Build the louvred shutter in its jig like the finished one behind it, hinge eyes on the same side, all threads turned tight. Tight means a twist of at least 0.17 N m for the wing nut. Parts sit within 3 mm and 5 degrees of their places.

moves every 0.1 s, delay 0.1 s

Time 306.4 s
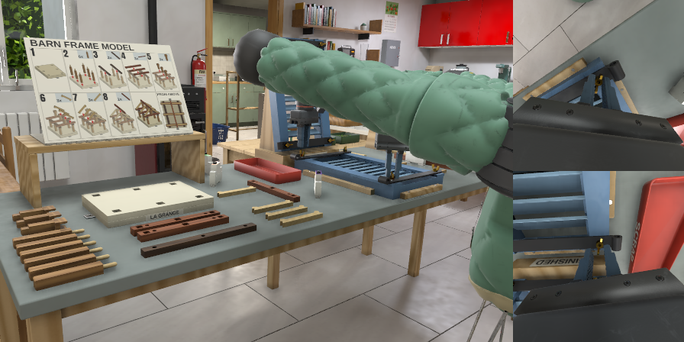C514 R542569639500600500432500426021e668510623 L600577562500600500401500516014e503495486

hold
L500498498
hold
hold
hold
hold
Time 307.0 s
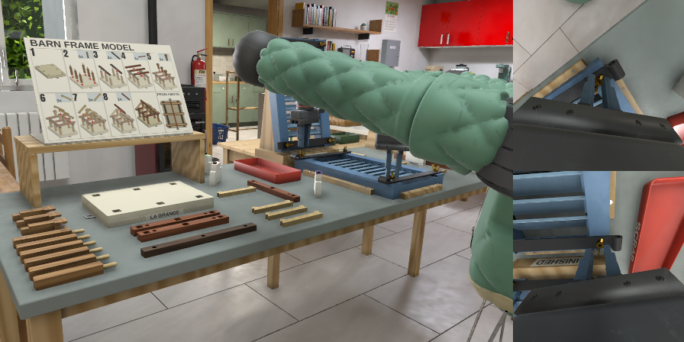C514 R542569639500600500432500426021e668509623 L600577562500600500402500518014e503495486

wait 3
R500498498500500500479 L500499498500500500510
R497497497 L500499498500500500509
R493498495 L500498499
R491499495 L500495499
R491501495 L500491499
R492502495 L500485499
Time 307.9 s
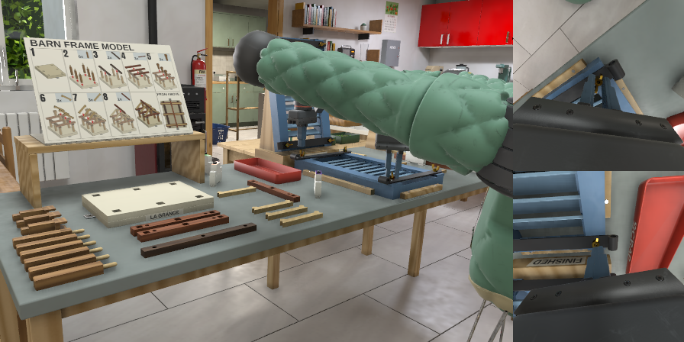C514 R540569638500600500432500426000e666509623 L600577562500600500402500518014e503495486

R492504495 L499483499
R493506496 L494489500
R495507498 L489495502500500500477
R497507501 L486501502
R500505506 L487504502
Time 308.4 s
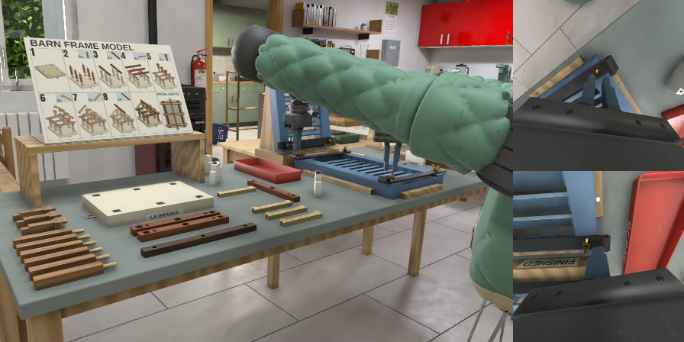C514 R536573636500600500432500426000e661511623 L597572562500600500402500518000e501493484

R505502514500499500500 L494506503
R511499520500498500500 L502506505500499500500
R520498515 L513504509500496500500e512506514
R527499504500498500500 L521500511500493500500e518502518
R525498490 L526498502501491500500
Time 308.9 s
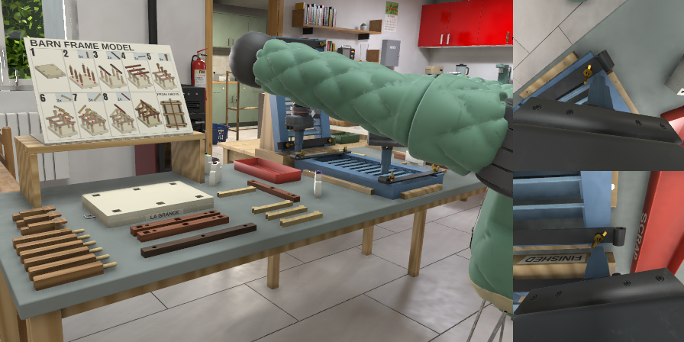C514 R541574644500600500434500425000e668513623 L597575566500600499401500514000e504494488

R517498478500498500500e512501500 L525498488501491500500
R502497472501498500500 L514498476500491500500
R489497473500498500500 L502498471500491500500
R478498483500498500500 L487498476500490499500
R473499495500498500500 L478499485500491499500
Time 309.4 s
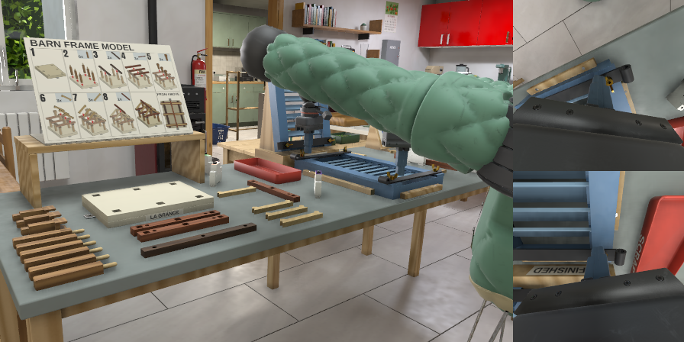C514 R545574634500600500436500423000e671512623 L605574560499600500400499499000e505492487

R477499510500498500500 L474499499500491500500
R485499521500498500500 L477499512500491501500e494503495
R500498526500498500500 L489499523500490500500e505502506
R513498523500498500500 L502498526500491500500e512504514
R524497513500498501500 L516498519500491500500
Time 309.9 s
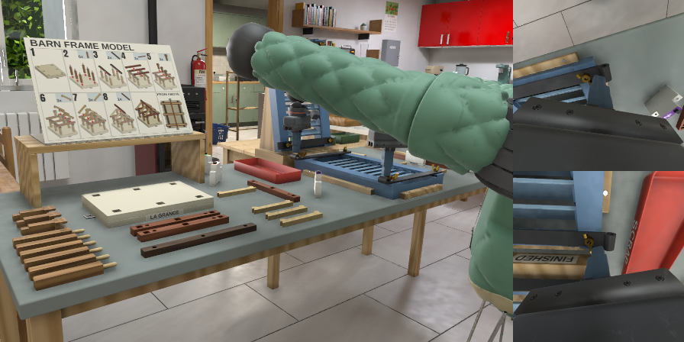C514 R537575642501600500439500420000e664512623 L595575563500600500402500480000e502491484

R527497499 L525498510500491500500
R522497485501498500500 L526498495500491500500
R513498475e508500500 L521498482501491500500
R498498472500498499500 L508498473501491500500
R485498476500498500500 L494498472500491500500
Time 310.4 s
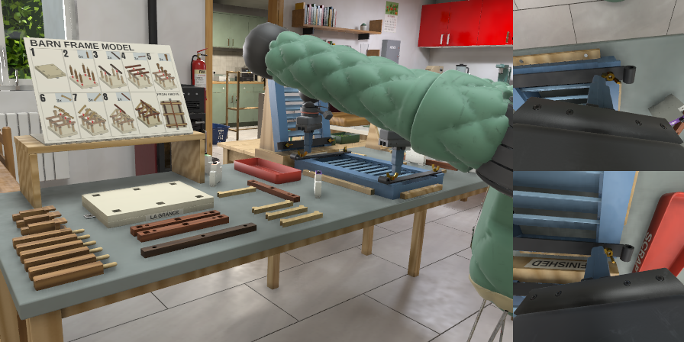C514 R547574637500600501442500418000e672512623 L606575563500600500407500464000e507490488

R476499486500497500500 L481499480500491500500
R473499500 L474499491500491500500e485501485
R479498514499498500500 L476499506500491500500e490503491
R489498523500498500500 L482499518500490500500e498505500
R505498525500498500500 L496499524500491500500
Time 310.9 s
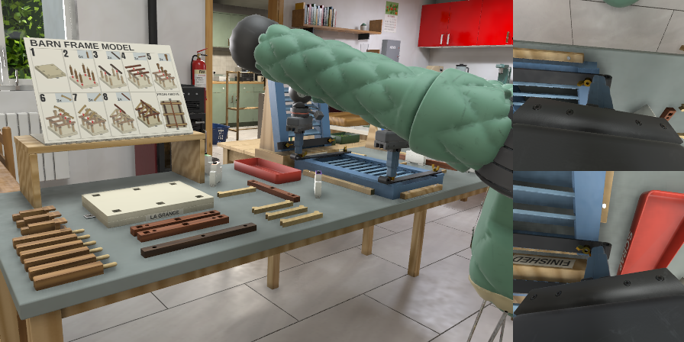C514 R536574637500600500445500416000e662512623 L596574558500600500414500449000e501488482

R517498520500498500500 L509498525500491500500
R526498508500498501500 L521498515500491500500
R527497495501498500500 L527498503500490501500
R520497481501498500500 L525498488501490501500
R509497473500498500500e504500500 L517498477501491500500e503496501
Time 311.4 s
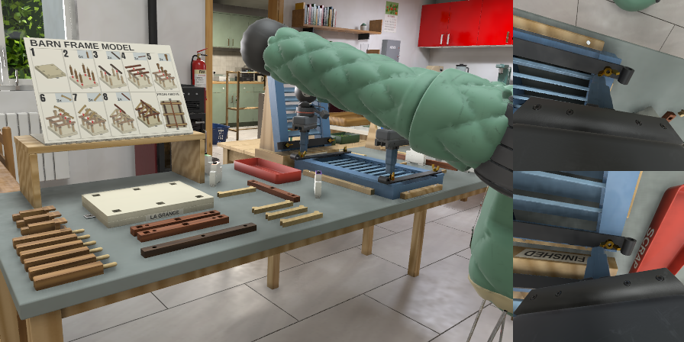C514 R545575643500600500448500414000e670513623 L601575567500600499423499436000e508488489

R494498472500498500500 L501498472501491499500e492496491
R481498479500498499500 L487498474500491500500e485499486
R474499491500498499500 L477499485500491500500e483502485
R474499505500498500500 L473499498500491500500e485504487
R483499518500498501500 L479499513499491500500e494507497
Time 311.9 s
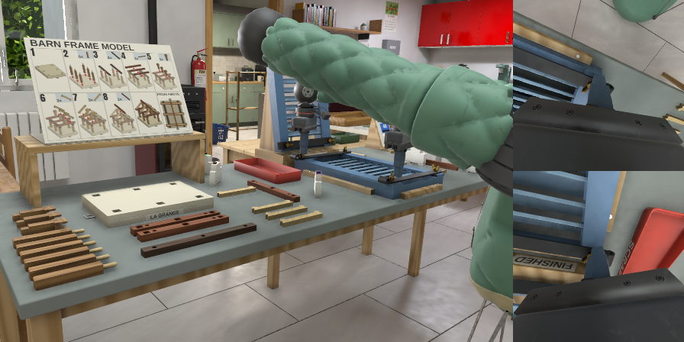C514 R539574633501600500452501412000e664511623 L599574556500600501436500423000e503484482

R495498525 L488499523499491500500e502509506
R509498524500498500500 L503499526500491500500e512507515
R520498517500498500500 L516498521501491500500
R526497504500498500500 L525498509501490500500
R526497490501498500500 L527498495500491500500
